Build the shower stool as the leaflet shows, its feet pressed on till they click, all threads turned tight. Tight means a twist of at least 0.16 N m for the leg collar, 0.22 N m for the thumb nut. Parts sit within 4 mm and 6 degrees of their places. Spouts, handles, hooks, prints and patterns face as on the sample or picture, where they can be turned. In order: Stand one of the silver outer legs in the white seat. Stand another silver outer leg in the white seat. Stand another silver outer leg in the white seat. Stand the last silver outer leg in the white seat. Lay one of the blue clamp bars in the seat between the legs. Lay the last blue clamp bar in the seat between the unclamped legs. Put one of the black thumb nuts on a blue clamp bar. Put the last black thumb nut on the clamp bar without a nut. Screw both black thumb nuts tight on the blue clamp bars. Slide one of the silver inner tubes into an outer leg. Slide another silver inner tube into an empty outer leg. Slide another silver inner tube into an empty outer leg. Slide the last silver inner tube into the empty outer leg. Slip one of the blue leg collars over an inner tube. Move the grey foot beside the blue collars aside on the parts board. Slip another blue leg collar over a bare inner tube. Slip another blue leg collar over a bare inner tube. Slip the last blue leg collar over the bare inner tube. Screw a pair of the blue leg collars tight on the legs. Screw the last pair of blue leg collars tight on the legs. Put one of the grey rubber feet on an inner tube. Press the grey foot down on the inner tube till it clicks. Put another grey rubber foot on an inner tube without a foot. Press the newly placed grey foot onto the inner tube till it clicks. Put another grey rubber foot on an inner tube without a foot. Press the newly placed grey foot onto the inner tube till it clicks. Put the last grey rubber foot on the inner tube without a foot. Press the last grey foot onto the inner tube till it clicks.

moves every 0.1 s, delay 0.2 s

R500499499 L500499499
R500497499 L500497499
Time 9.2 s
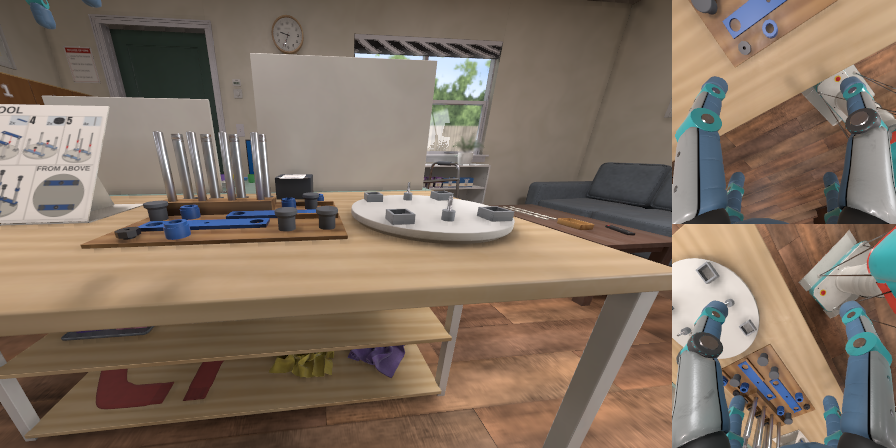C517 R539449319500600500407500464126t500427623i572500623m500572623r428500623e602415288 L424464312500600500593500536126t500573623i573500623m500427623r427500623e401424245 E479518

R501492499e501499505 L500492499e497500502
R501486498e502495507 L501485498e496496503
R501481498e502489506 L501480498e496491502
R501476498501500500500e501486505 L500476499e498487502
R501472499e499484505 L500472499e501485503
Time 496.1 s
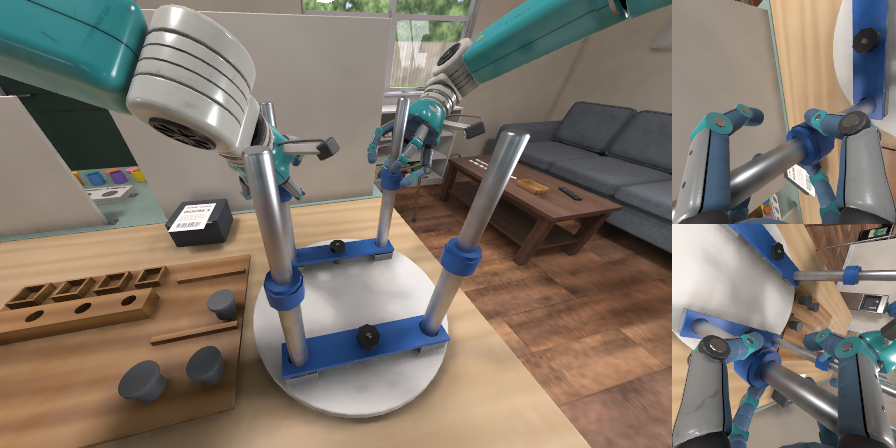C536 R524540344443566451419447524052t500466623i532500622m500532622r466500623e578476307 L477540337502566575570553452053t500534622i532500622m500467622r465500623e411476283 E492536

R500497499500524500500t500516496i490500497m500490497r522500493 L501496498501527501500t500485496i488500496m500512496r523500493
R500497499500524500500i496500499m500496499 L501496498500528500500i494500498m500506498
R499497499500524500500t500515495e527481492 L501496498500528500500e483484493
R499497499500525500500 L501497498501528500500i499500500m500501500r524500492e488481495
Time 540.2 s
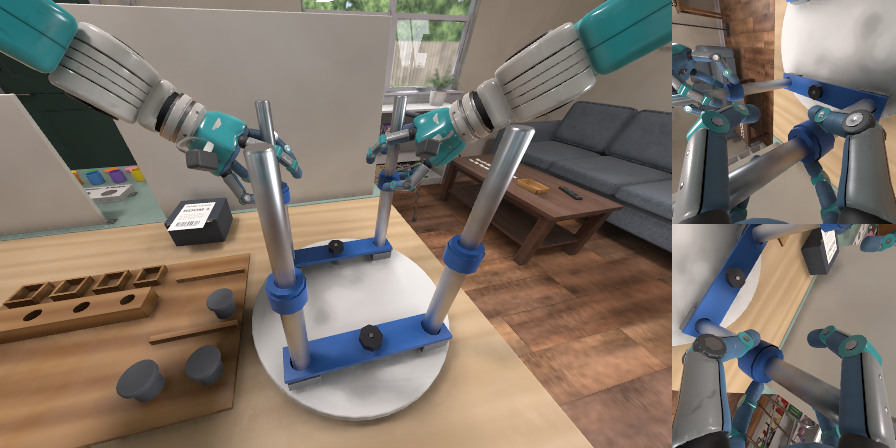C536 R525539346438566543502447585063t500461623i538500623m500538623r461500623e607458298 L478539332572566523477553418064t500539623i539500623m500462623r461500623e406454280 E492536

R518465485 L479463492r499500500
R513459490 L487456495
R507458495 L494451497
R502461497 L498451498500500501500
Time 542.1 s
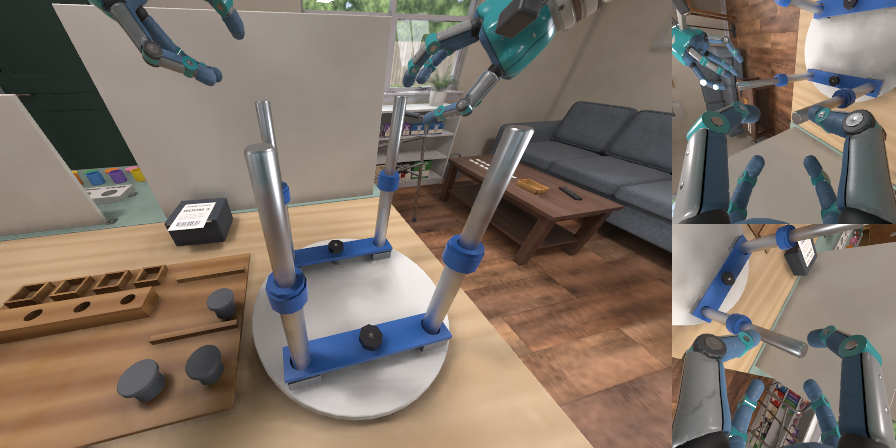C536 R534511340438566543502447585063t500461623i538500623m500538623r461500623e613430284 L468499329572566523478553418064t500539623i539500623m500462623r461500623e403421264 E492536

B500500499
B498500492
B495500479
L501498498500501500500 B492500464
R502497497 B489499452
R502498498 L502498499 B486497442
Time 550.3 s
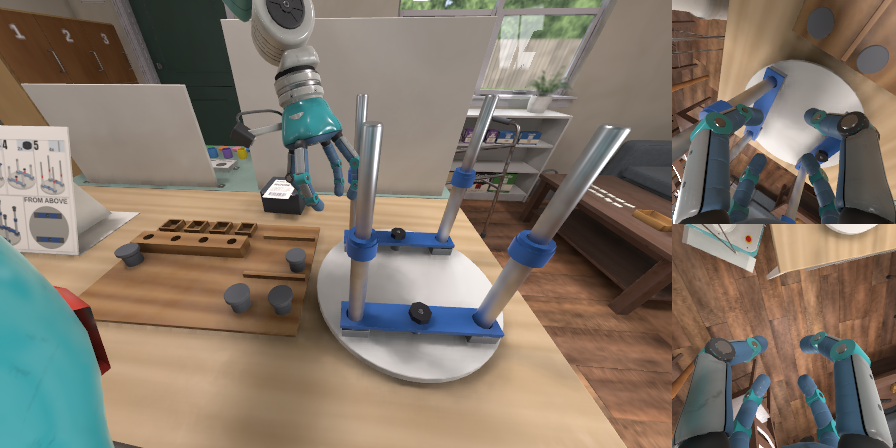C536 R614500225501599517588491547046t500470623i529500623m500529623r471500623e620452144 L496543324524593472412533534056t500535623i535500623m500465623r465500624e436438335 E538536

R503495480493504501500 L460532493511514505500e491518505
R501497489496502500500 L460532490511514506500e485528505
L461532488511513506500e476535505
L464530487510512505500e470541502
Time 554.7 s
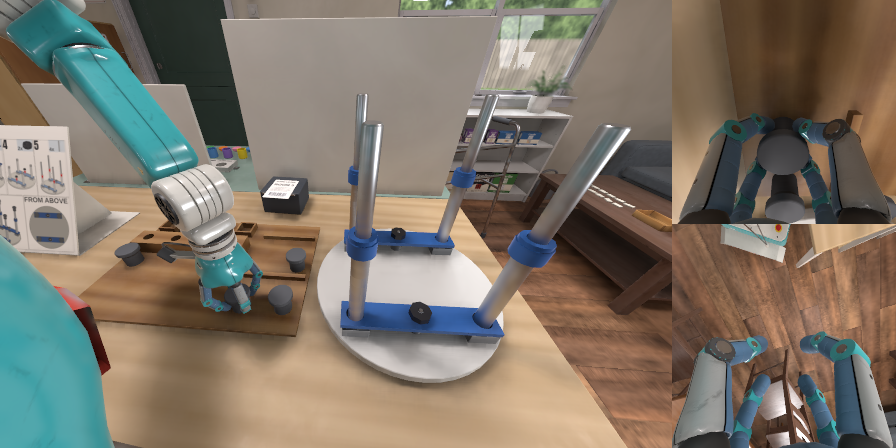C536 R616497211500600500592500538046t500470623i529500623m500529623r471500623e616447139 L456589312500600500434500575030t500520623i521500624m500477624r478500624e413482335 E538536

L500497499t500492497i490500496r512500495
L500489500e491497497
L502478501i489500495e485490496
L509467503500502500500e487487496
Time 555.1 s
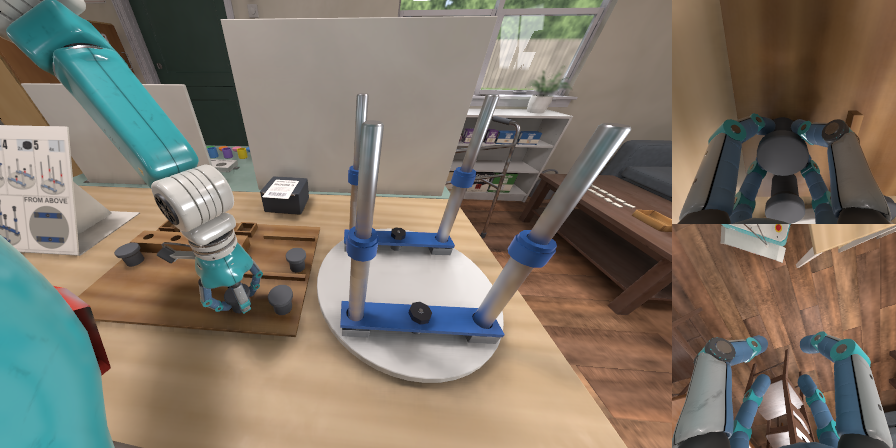C536 R616497211500600500592500538046t500470623i529500623m500529623r471500623e616447139 L456589312499600500434500575027t500519623i521500623m500478623r479500623e413482335 E538536

L520460506500505500500
L528458508500507500500
L534458510500507500500
L536459510500508500500t500491496i487500494m500514494r514500494
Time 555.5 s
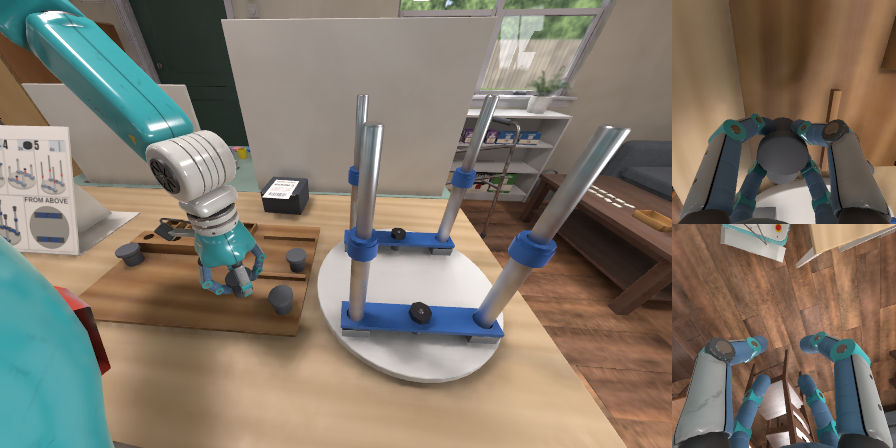C536 R616497211500600500592500538046t500470623i529500623m500529623r471500623e616447139 L462575314500600500438500578027t500519623i521500623m500478623r479500623e410474335 E538536

L536459510500508500500t500490495i485500494m500516493r516500493
L536459510500508500500e524478507
L536459510500508500500
L536460511500507500500
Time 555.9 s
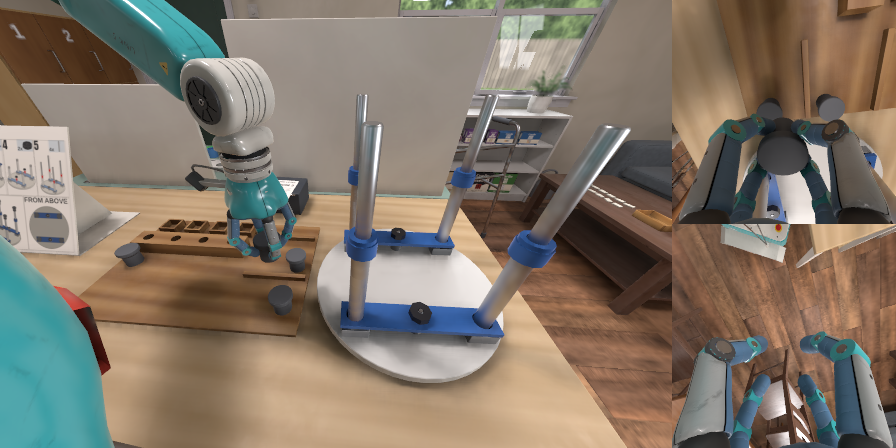C536 R616497211500600500592500538046t500470623i529500623m500529623r471500623e616447139 L475560318500600500446500584027t500519623i520500623m500479623r479500623e416468337 E538536

L536460511499507500500
L536459511499508500500
L536459510500508500500
L537461510500509500500
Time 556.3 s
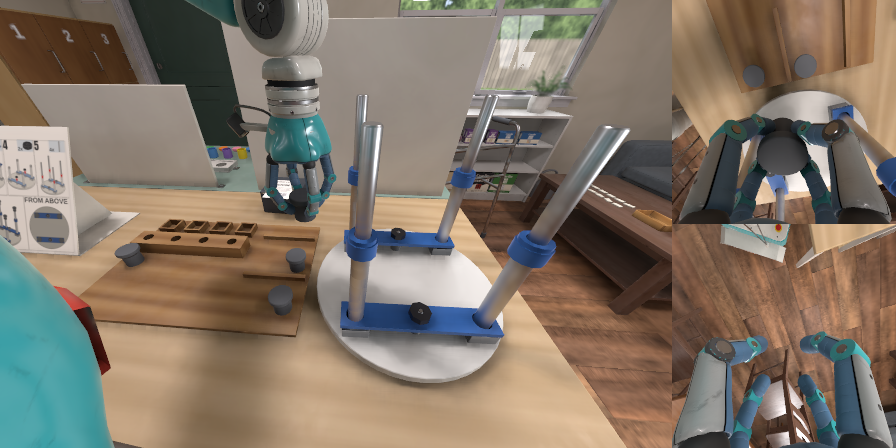C536 R616498211500600500592500538046t500470623i529500623m500529623r471500623e616447139 L491543323500600500456500590026t500518623i520500623m500479623r480500623e426460339 E538536

L539463511500509500500
L540465512500509500500
L541466512500509500500
L542467512500509500500e537488495
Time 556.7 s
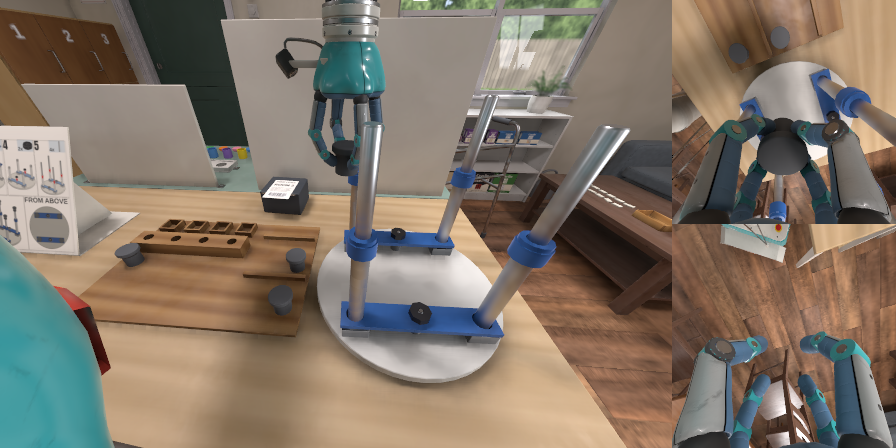C536 R616498211500600500592500538046t500470623i529500623m500529623r471500623e616447139 L507526329500600500468500595026t500518623i520500623m500479623r480500623e438454340 E538536

L543469512500509500500
L544471513500509500500
L545473513500510500500
L546475514500510499500
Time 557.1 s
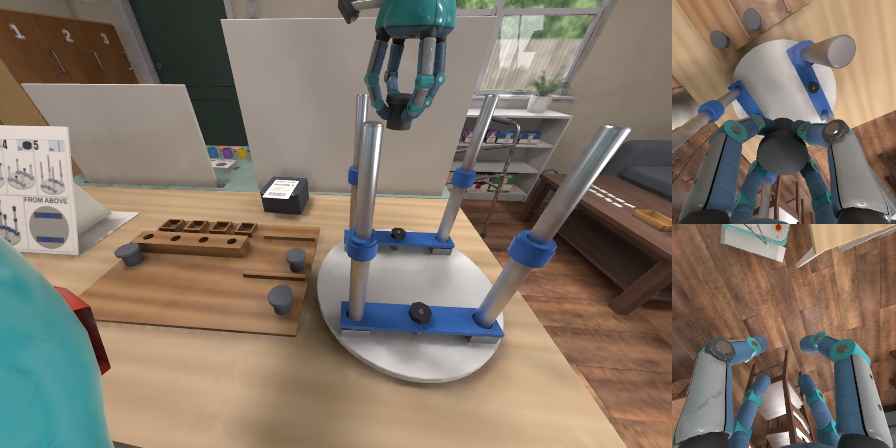C536 R616497211500600500592500538046t500470623i529500623m500529623r471500623e616447139 L525513334499600499481500598026t500518623i520500623m500479623r480500623e454449338 E538536

L546477514500510499500
L543479513501509500500e549497476
L540481512501508500500e549498471
L532484510500507499500
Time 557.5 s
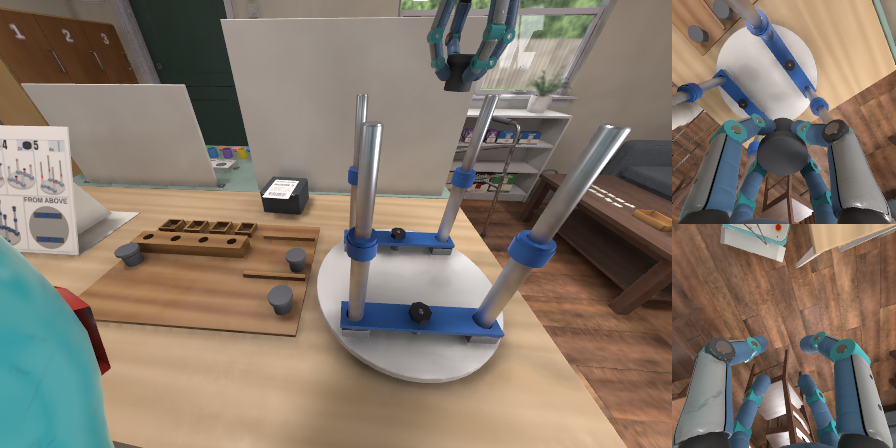C536 R616497211500600500592500538046t500470623i529500623m500529623r471500623e616447139 L545502341500600499496501600026t500518623i520500623m500479623r480500623e473448332 E538536

L522488507500505500500
L511492504
L504496502
L500498501501500499500
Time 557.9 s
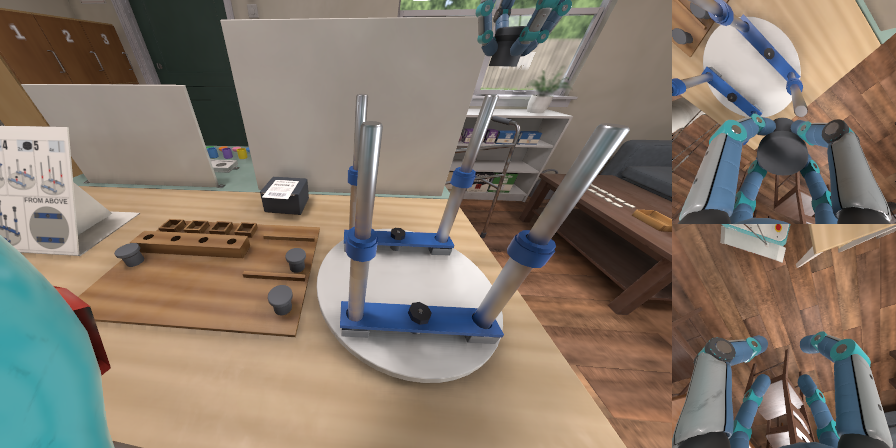C536 R616498211500600500592500538046t500470623i529500623m500529623r471500623e615447139 L560496345499600499507501600026t500518623i520500623m500479623r480500623e492449320 E538536

hold
hold
L500505503
L502511507
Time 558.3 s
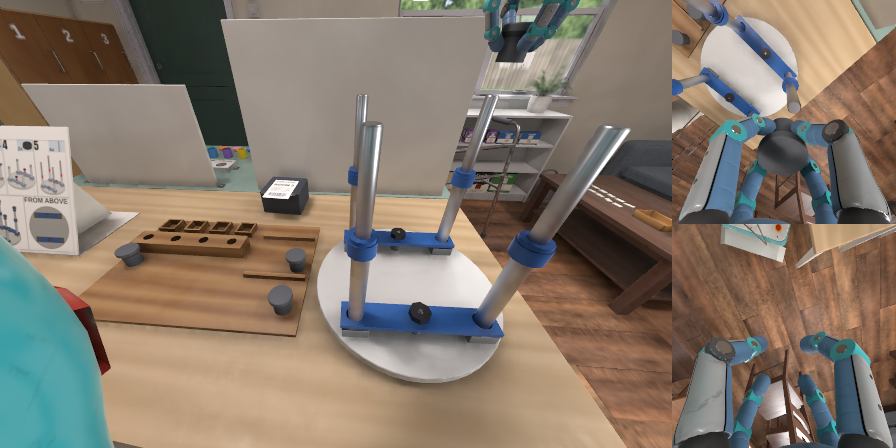C536 R616498211500600500592500538046t500470623i529500623m500529623r471500623e616447139 L561495346500600500507500600026t500518623i520500623m500479623r480500623e494449318 E538536

L502515509
L502515509
L501513506t500490496i485500493m499516493
L501510502m499516493
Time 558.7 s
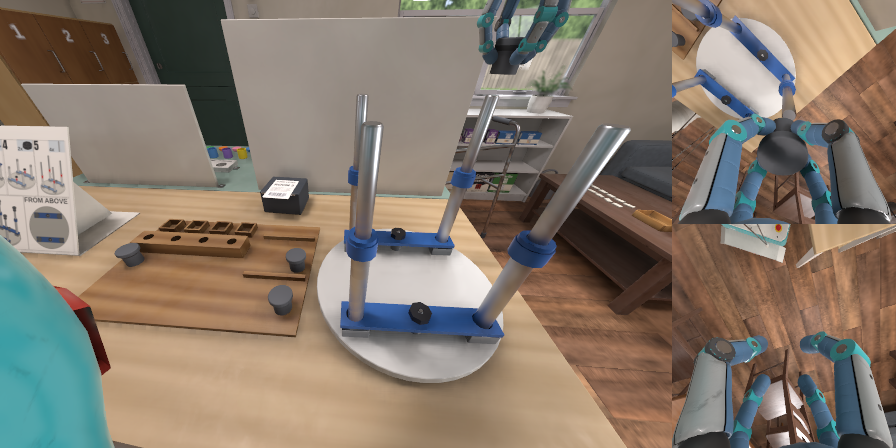C536 R616498211500600500592500538046t500470623i529500623m500529623r471500623e616447139 L562500348500600500507500600026t500518623i520500623m500479623r480500623e496452317 E538536

L500505500m499516493
Lm499516493
L499498499500500500500m499516493
Lm499516493
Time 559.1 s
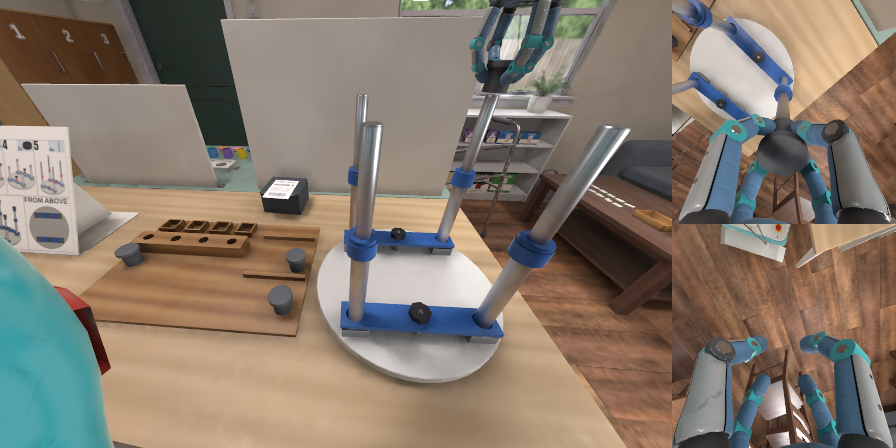C536 R616498211500600500592500538046t500470623i529500623m500529623r471500623e616447139 L562505350500600500507500600027t500519623i520500623m500479623r480500623e498456316 E538536

Lm499516493
Lm499516493
Lm498516493
L500497499m498516493
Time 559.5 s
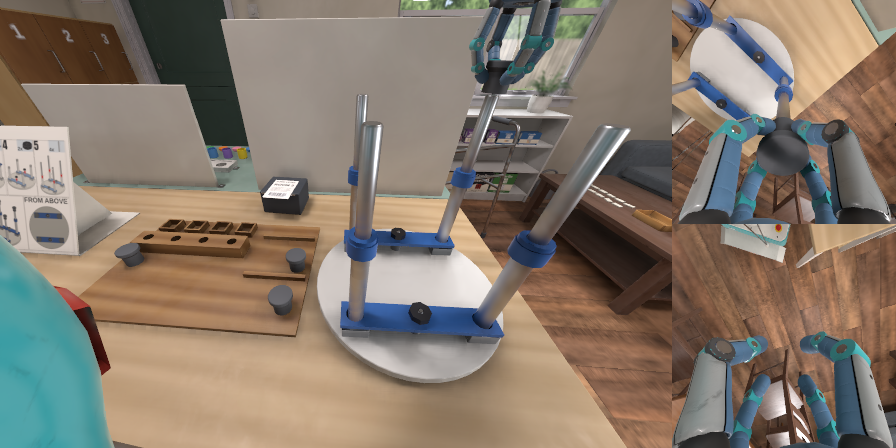C536 R616498211500600500592500538046t500470623i529500623m500529623r471500623e616447139 L562505350500600500507500600027t500519623i520500623m500478623r479500623e498456316 E538536

Lm498516493
Lm498517493
Lm498517493
Lm498517493
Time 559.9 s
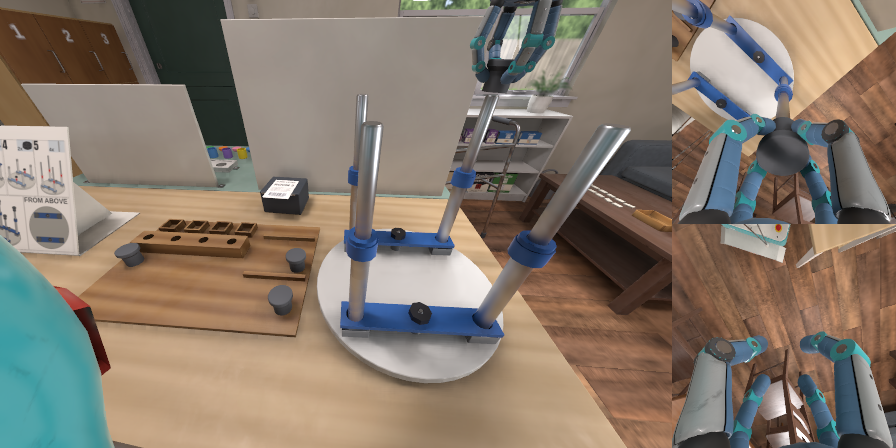C536 R616498211500600500592500538046t500470623i529500623m500529623r471500623e616447139 L562504350500600500507500600027t500519623i520500623m500478623r479500623e498455316 E538536

L499500499m498517493
L499502499m498517492
L499504500m498517492
L499504500m498517492
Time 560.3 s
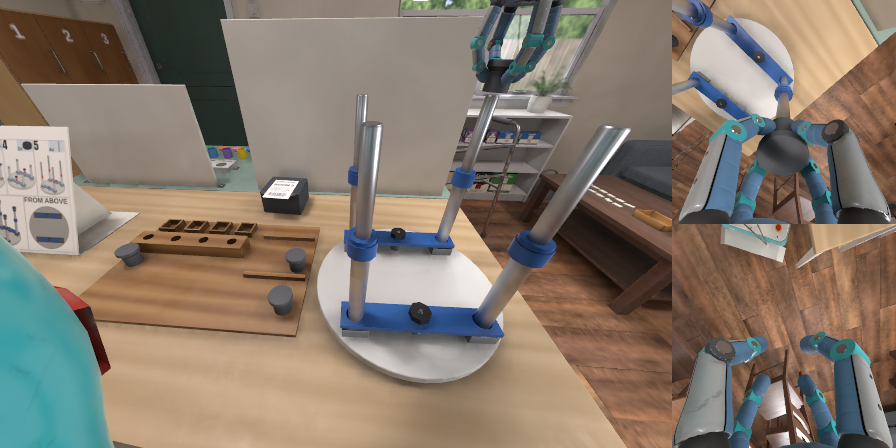C536 R616498211500600500592500538046t500470623i529500623m500529623r471500623e616447139 L562505350500600500507500600028t500519623i520500623m500478624r479500623e498456316 E538536

L500504499m498517493
L499504499m498517493
L499504499m498517492
L499504500m498517492
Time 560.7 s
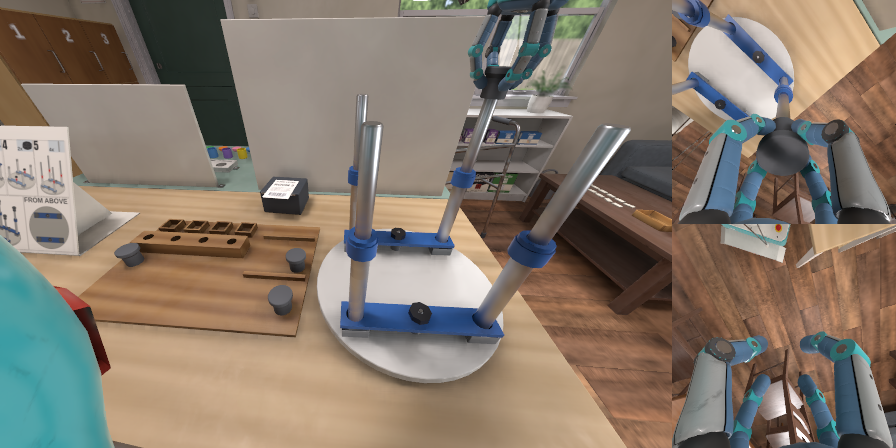C536 R616498211500600500592500538046t500470623i529500623m500529623r471500623e616447139 L562507350500600500507500600028t500519623i520500623m500478623r479500623e498457317 E538536

L500504500m498517492
L500504499m498517492
L499503499m498517492
L499503500m498517492
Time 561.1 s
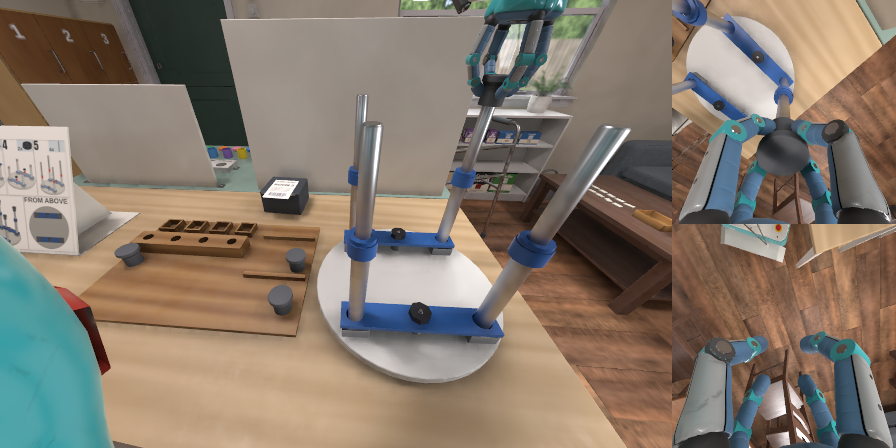C536 R616498211500600500592500538046t500470623i529500623m500529623r471500623e616447139 L562510350500600500507500600028t500519623i520500623m500478623r479500623e497458317 E538536

L499504500m498517492
L500504499m498517492
L499503499m498517492
L499498499m498517492
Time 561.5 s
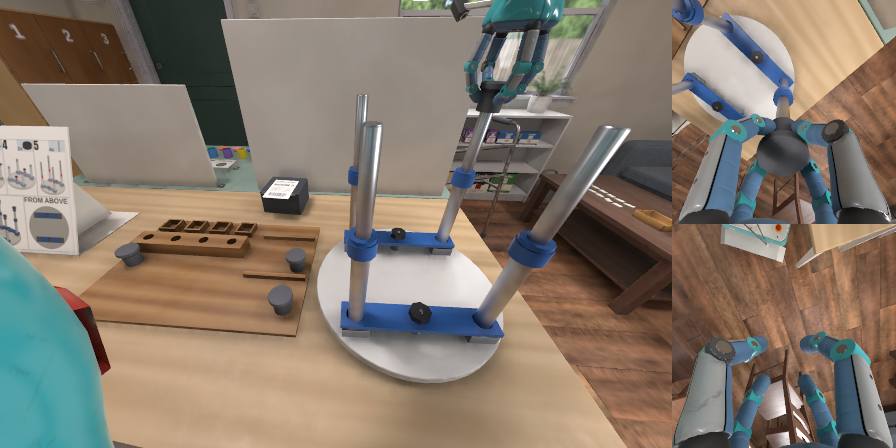C536 R616497211500600500592500538046t500470623i529500623m500529623r471500623e616447139 L562512350500600500507500600027t500519623i520500623m500478623r479500623e497459318 E538536

L499498500m498517493
Lm498517492
Lm498517492
Lm498517492
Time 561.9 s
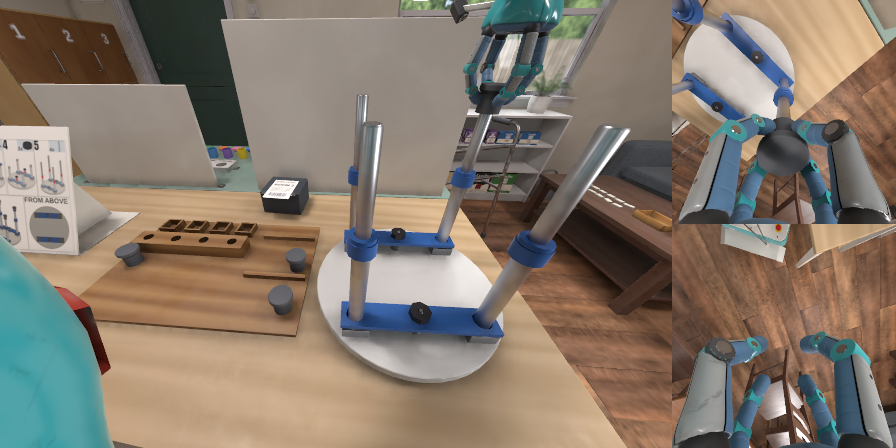C536 R616498211500600500592500538046t500470623i529500623m500529623r471500623e616447139 L562512350500600500507500600027t500519623i520500623m500478623r479500623e497459318 E538536

Lm498517492
Lt500492497i489500495m498513495r512500495
L500499499500501500500t500497499i496500499m499504499r504500499
Lt500501500i501500500m500499500r499500500
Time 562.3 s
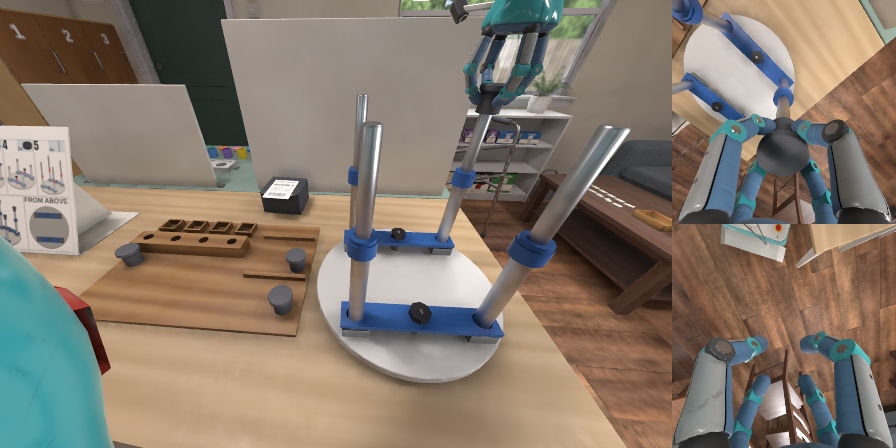C536 R616498211500600500592500538046t500470623i529500623m500529623r471500623e616447139 L562512350500600500507500600027t500519623i520500623m500478623r479500623e497459318 E538536

L499499499500502500500t500502500i502500500m500498500r498500500
L499500500t500503500i503500500m500497500r497500500
L499507500500499500500t500504500i504500500m500496500r496500500
L500515499500498500500t500512500i511500500m500489500r489500500
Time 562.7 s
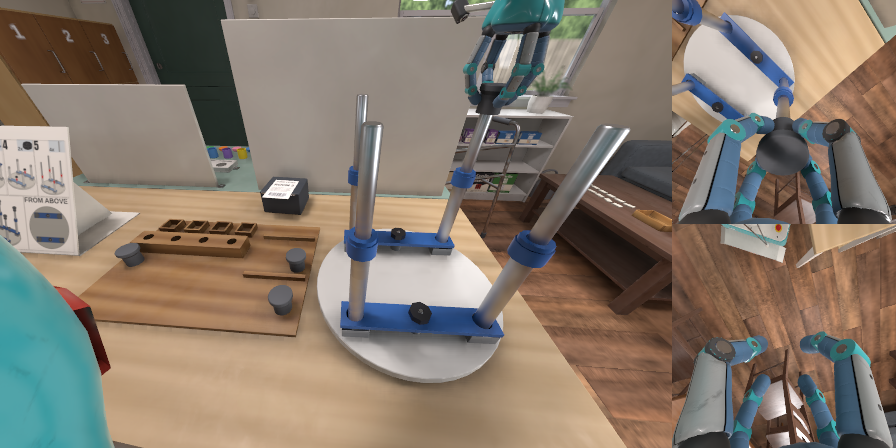C536 R616498211500600500592500538046t500470623i529500623m500529623r471500623e616447139 L562512350500600500510500600032t500521624i523500624m500476624r477500624e497459318 E538536

L499519499500498500500t500512500i511500500r489500500
L500520500t500509499m500493499
L499520500
L500517499
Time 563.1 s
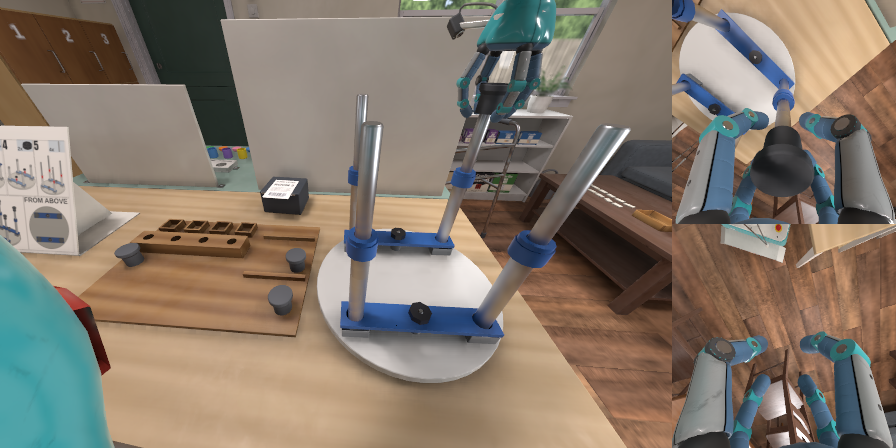C536 R616498211500600500592500538046t500470623i529500623m500529623r471500623e616447139 L562518350500600500508500600050t500531624i531500624m500468624r469500624e497462318 E538536

L500512499
L500507499
L499505499
L499505499
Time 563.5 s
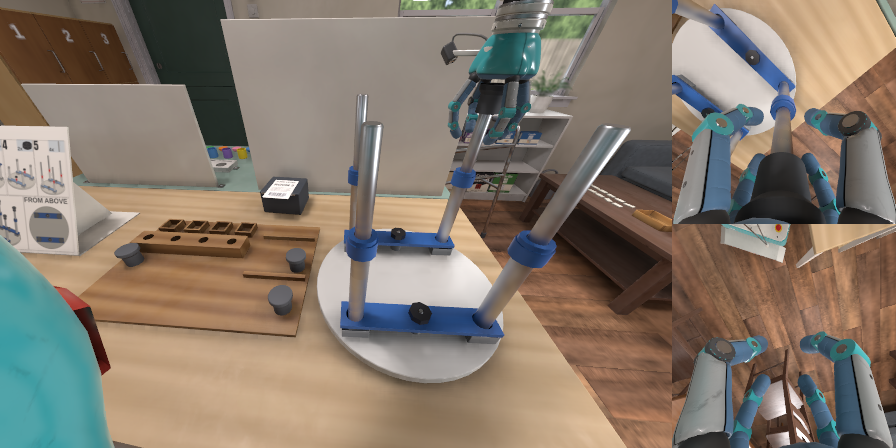C536 R616498211500600500592500538046t500470623i529500623m500529623r471500623e616447139 L562525350500600500507500600056t500535623i535500624m500465623r465500624e497466318 E538536

L499506500
L499508500
L499511500
L499513500
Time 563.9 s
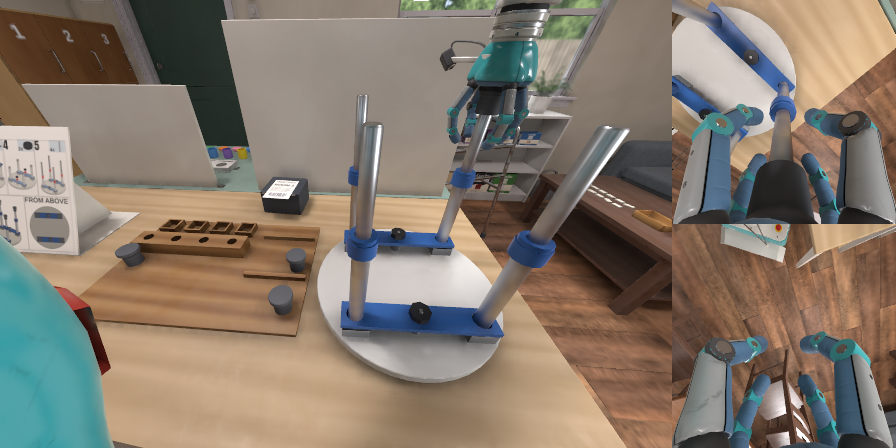C536 R616497211500600500592500538046t500470623i529500623m500529623r471500623e616447139 L562527350500600500507500600056t500535623i535500624m500465623r465500624e498467318 E538536

L499515499
L499518499
hold
hold
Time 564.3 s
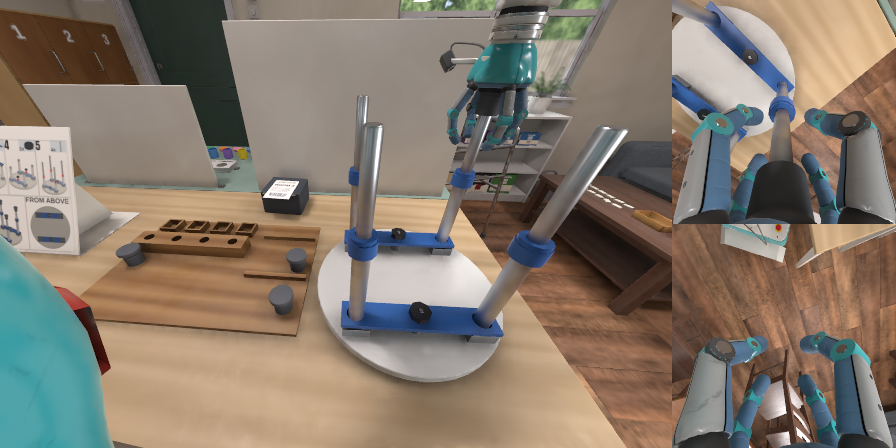C536 R616498211500600500592499538046t500470623i529500623m500529623r471500623e616447139 L563527350501600501507499600056t500535623i535500624m500465623r465500624e498468318 E538536

hold
L499506500
L499494500
L499474500
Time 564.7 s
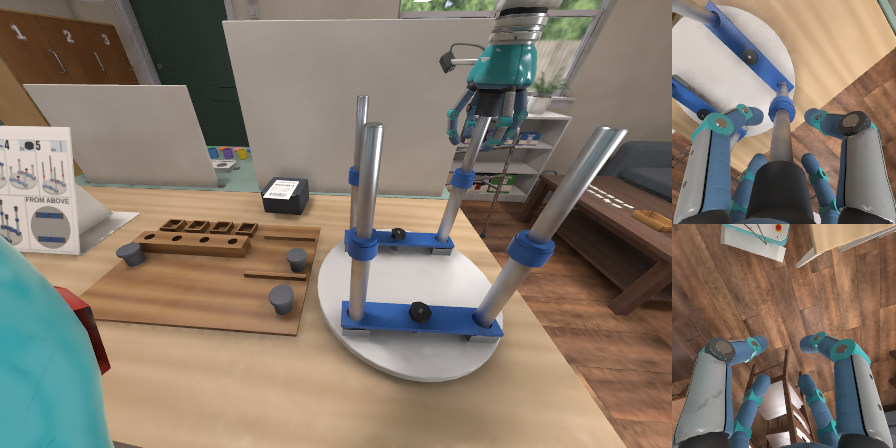C536 R616498211500600500592500538046t500470623i529500623m500529623r471500623e616447139 L563527351501600501507499600056t500535623i535500624m500465623r465500624e498468318 E538536

L499453499
L497442497
L495444496500501500500
L488460496500505500500
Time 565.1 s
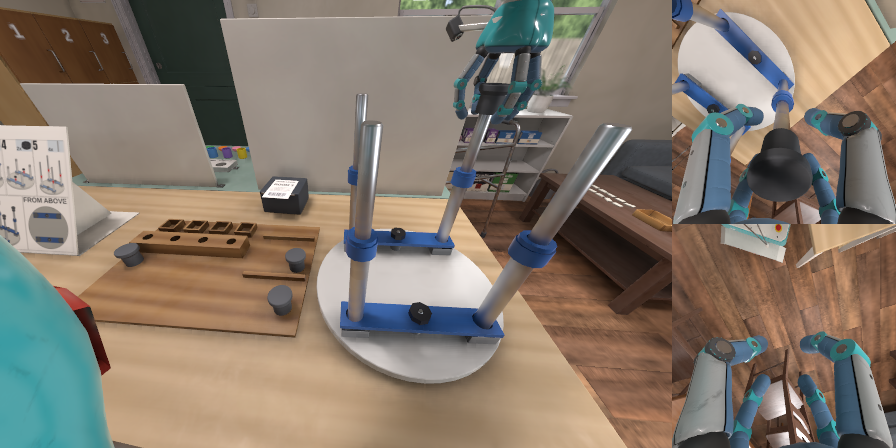C536 R616497211500600500592500538046t500470623i529500623m500529623r471500623e616447139 L562511350500600500507500600056t500535623i535500624m500465623r465500624e497459318 E538536

L480478493500509500500
L474487492500511500500
L467490489500514500500
L458493486500517500500
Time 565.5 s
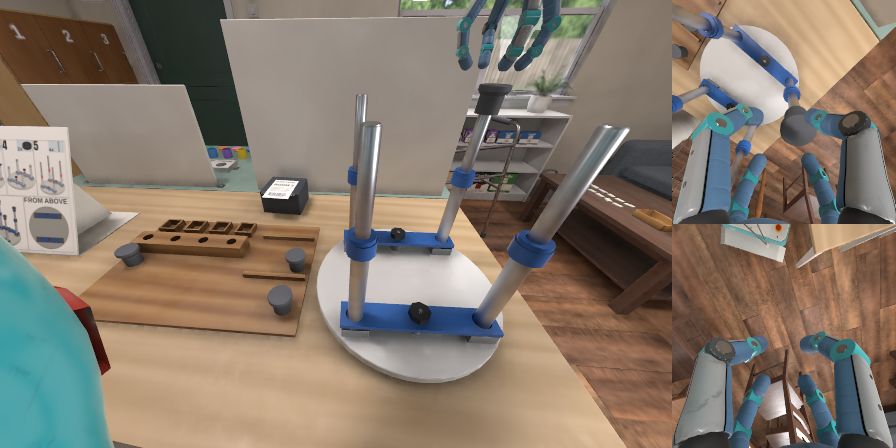C536 R616498211500600500592500538046t500470623i529500623m500529623r471500623e615447139 L556500348500600500516500599056t500535623i535500624m500465623r465500624e489451323 E538536

L453499485500518500500
L452506487500519500500
L453514487500520500500
L453521488500520500500
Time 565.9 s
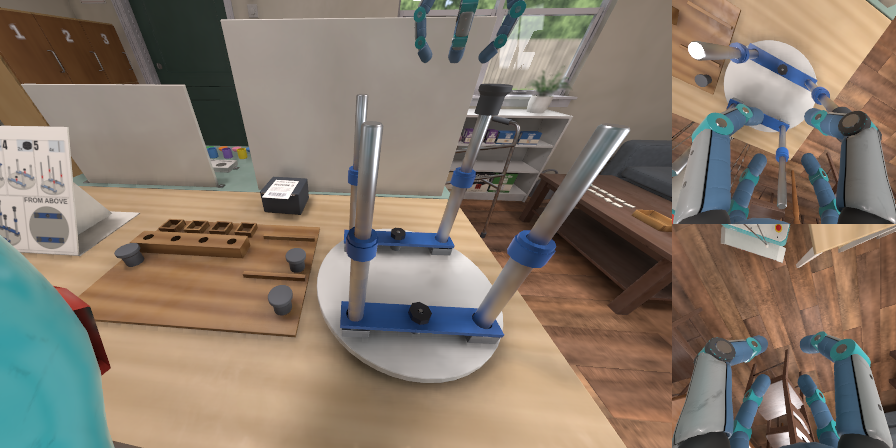C536 R616497211500600500592500538046t500470623i529500623m500529623r471500623e616447139 L536500342500600501543499590056t500535623i535500624m500465623r465500624e463446335 E538536

L453525488500519501500
L453528487500519501500
L455530485500520501500
L457532485500520501500
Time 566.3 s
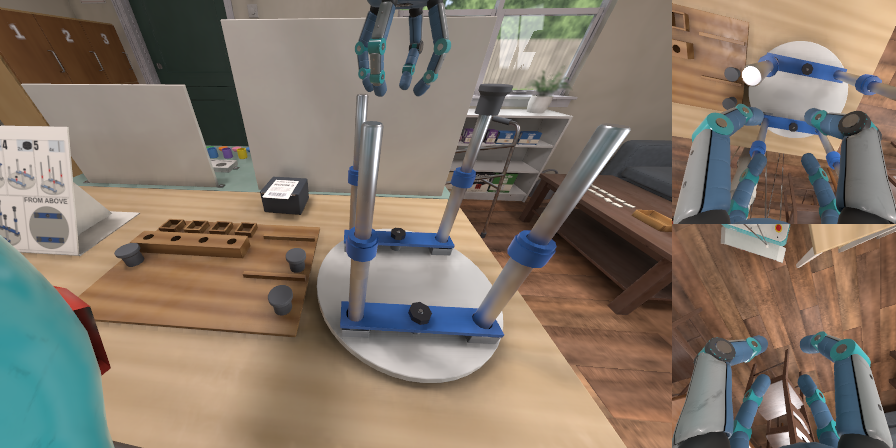C536 R616497211500600500592500538046t500470623i529500623m500529623r471500623e616447139 L518509337500600501564499577056t500535623i535500624m500465623r465500624e448448338 E538536

L460535484499519500500
L463539483499517500500e472511498
L466542483500515500500e477513498
L470543483500512500500
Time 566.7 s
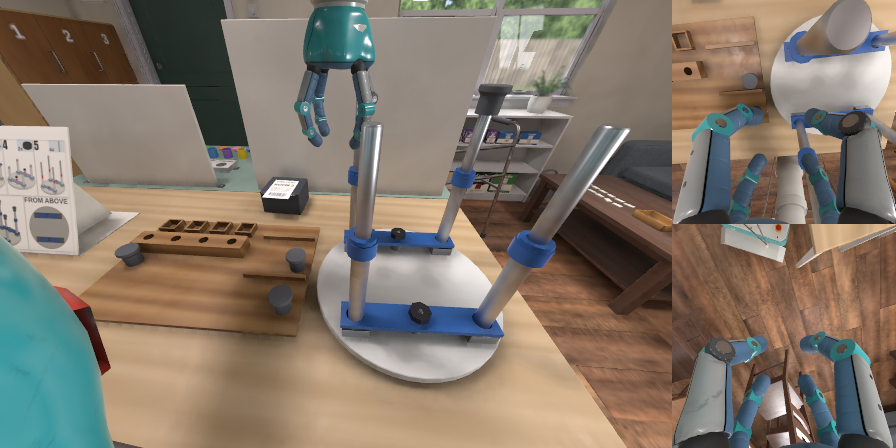C536 R616497211500600500592500538046t500470623i529500623m500529623r471500623e616447139 L500524330500600500583500555056t500535623i535500624m500465623r465500624e431454339 E538536

L474545483500510501500
L476548484500510501500
L479549484500510500500
L481550483500509500500
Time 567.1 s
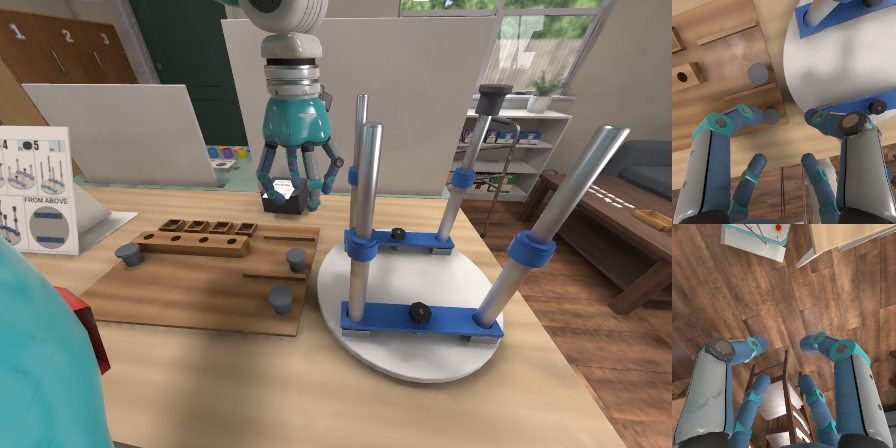C536 R616497211500600500592500538046t500470623i529500623m500529623r471500623e616447139 L486546322500600500593501538056t500535623i535500624m500465623r465500624e422463339 E538536

L482548483501509500500e500528500
L483546483501509500500e502528499
L487537485500507500500e501523499
L490527488500505500500
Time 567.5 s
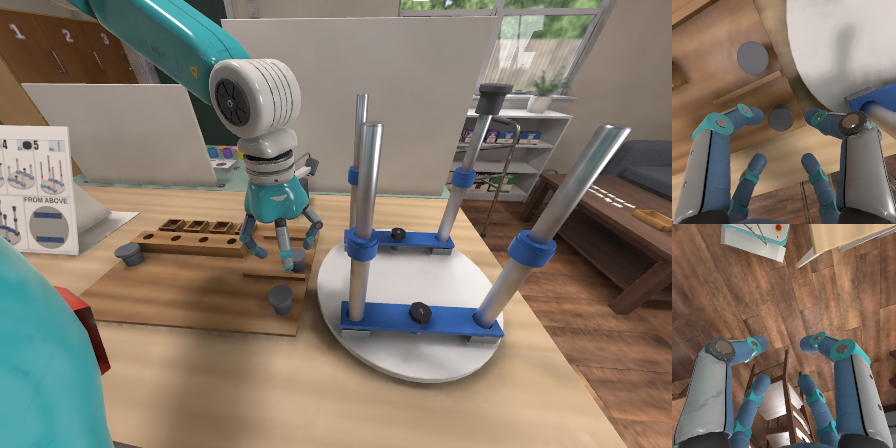C536 R616497211500600500592500538046t500470623i529500623m500529623r471500623e616447139 L479564316500600500597500526056t500535623i535500624m500465623r465500624e421473339 E538536

L494515493
L498504497500501500500
L500499500
hold
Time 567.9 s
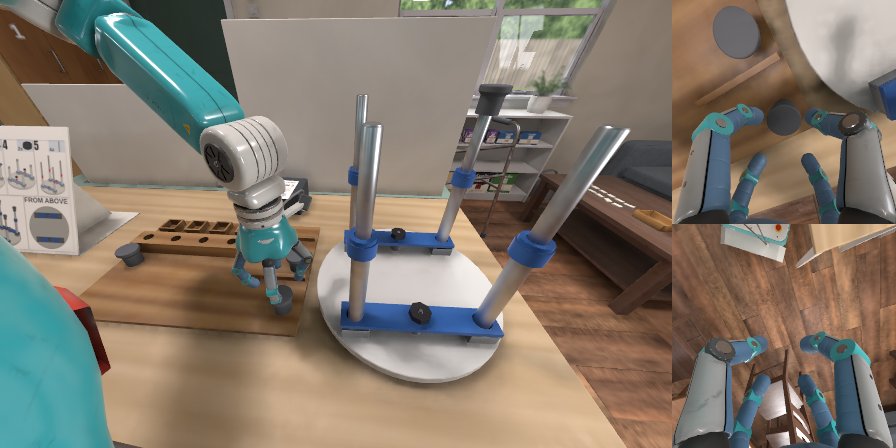C536 R616498211500600500592500538046t500470623i529500623m500529623r471500623e616447139 L476575311500600500598500520056t500535623i535500624m500465623r465500624e422481338 E538536

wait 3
L500499500
hold
hold
L499508499
L499517499
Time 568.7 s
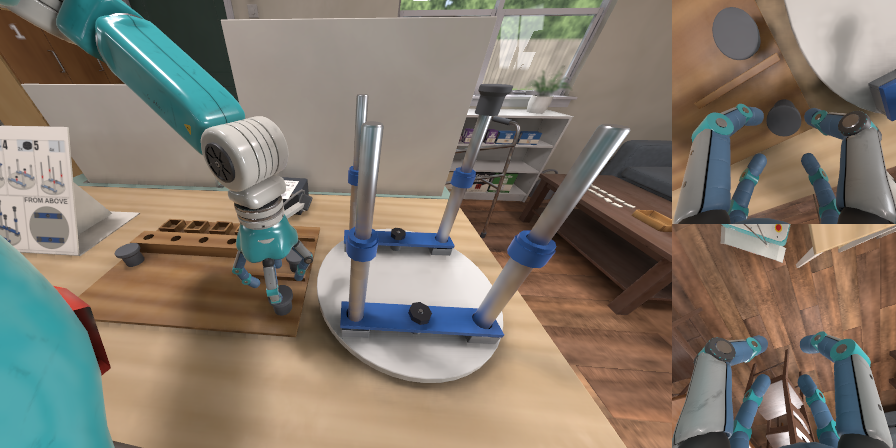C536 R616498211500600500592500538046t500470623i529500623m500529623r471500623e616447139 L476575311500600500598500520056t500535623i535500624m500465623r465500624e422481338 E538536

L499524499
L499525499
L499523499
L500518500
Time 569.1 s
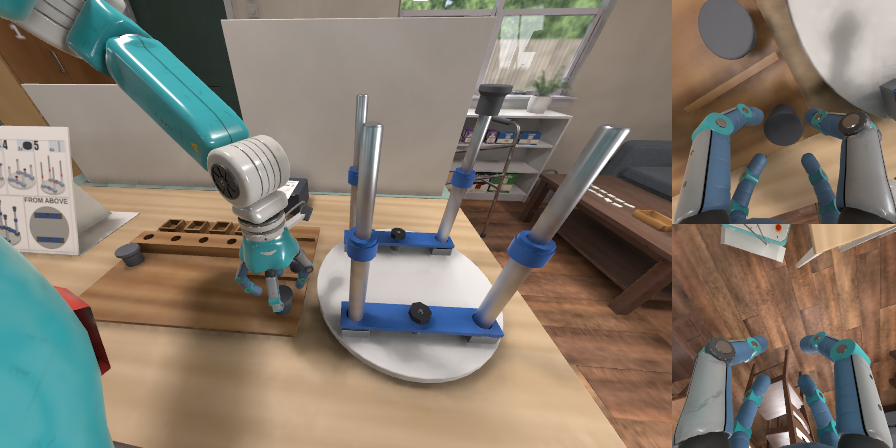C536 R616498211500600500592500538046t500470623i529500623m500529623r471500623e616447139 L476581311500600500598500520056t500535623i535500624m500465623r465500624e423486337 E538536

L500510500
hold
hold
hold
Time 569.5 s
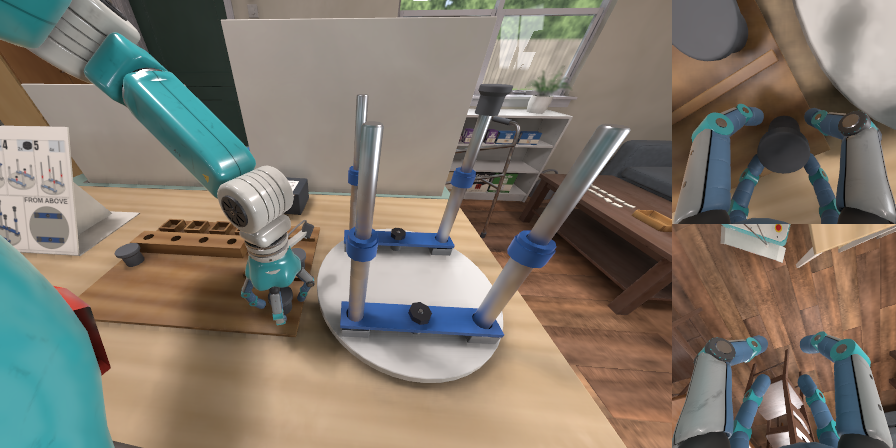C536 R616498211500600500592500538046t500470623i529500623m500529623r471500623e616447139 L476590311500600500598501519056t500535623i535500624m500465623r465500624e424491336 E538536

Lt500496500i494500499m500505500r506500499
hold
Lt500496500
Lt500496500i495500500m500504500r505500500
Lt500496500m500504500r504500500
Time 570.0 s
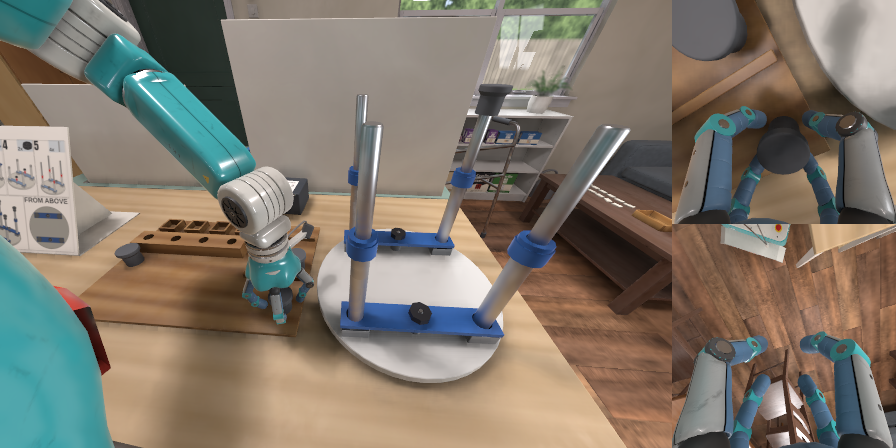C536 R616498211500600500592500538046t500470623i529500623m500529623r471500623e616447139 L476590311500600500598500519049t500532623i531500623m500469623r469500623e424492336 E538536

Lt500496500i496500500m500504500r504500500
Lt500496500i496500500m500504500r505500500
Lt500496500i496500500m500504500
Lt500496500i496500500m500504500r504500500
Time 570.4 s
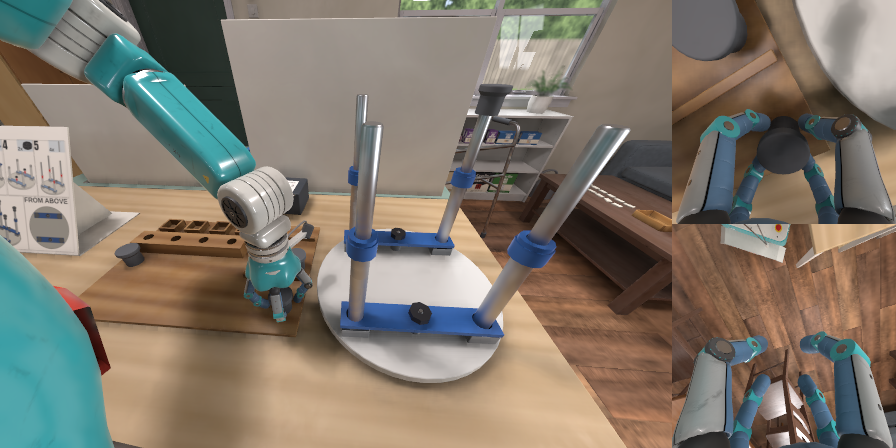C536 R616498211500600500592500538046t500470623i529500623m500529623r471500623e616447139 L476590311500600500598500520039t500526623i526500623m500473623r474500623e424492336 E538536

Lt500496500i496500500m500504500r505500500
Lt500496500i495500500m500504500
Lt500500501i501500500m500505500r499500500
Lt500498499i495500498m500504498r505500498
Lt500494497i490500496m500509496r511500496
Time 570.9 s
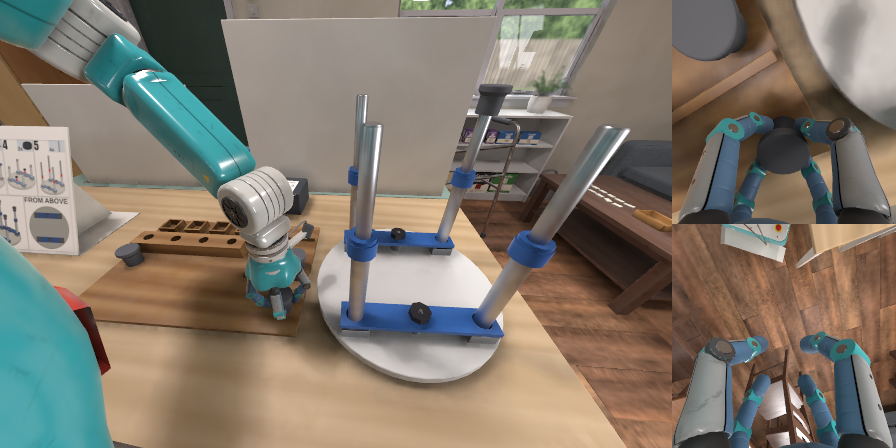C536 R616498211500600500592500538046t500470623i529500623m500529623r471500623e616447139 L476590311500600500598500519032t500522623i523500623m500477623r478500623e424492336 E538536

Lt500489495i484500493m500514493r516500493
hold
L500493499t500491496
L500483499e498488503
